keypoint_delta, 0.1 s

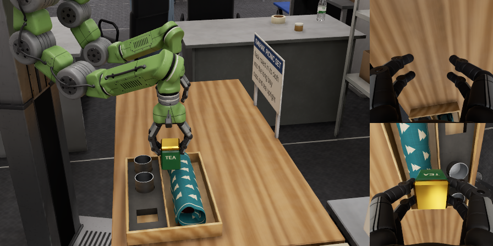R -54 640 1102, 0 100 1, -100 0 -4, 50, tips 18 -33 146, 18 34 146, -18 33 146, -18 -33 146. L -58 680 1569, 0 100 0, 99 0 -15, 63, tips 18 39 147, 18 -40 147, -18 -40 147, -18 40 147. Base. Camera 806, -1 45 89, 100 2 0

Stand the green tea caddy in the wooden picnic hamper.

R478500450483500500512499498t500516496i500476494m500476494r500524493 L500500500495500501504500499t500501500i500500500m500500500r500500500 B500500500
